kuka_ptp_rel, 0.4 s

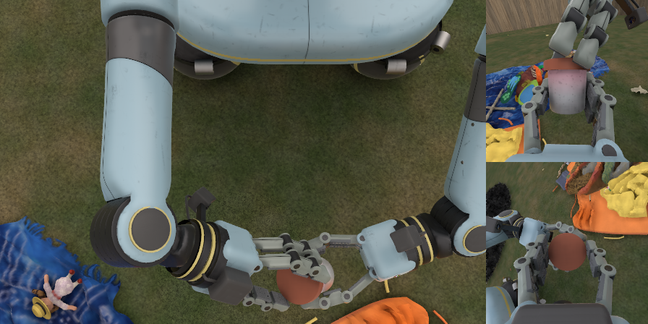R joints 33 -5 82 47 -75 -41, 568 -31 300, 23 76 -60, 62 -59 -52, 57. L joints 43 -5 37 94 -68 44, 564 -27 257, 32 -94 -11, -94 -30 -14, 46. Torso joints 23. Camera 560 -99 888, -24 0 -97, 0 100 0

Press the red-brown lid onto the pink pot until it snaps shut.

R: PTP_REL {A1 -0.03, A2 0.03, A3 -0.04, A4 0.04, A5 0.03, A6 -0.05}
R: GRIP(48.5)
L: PTP_REL {A1 -7.72, A2 -1.92, A3 20.77, A4 -20.98, A5 5.98, A6 20.12}
L: GRIP(36.2)
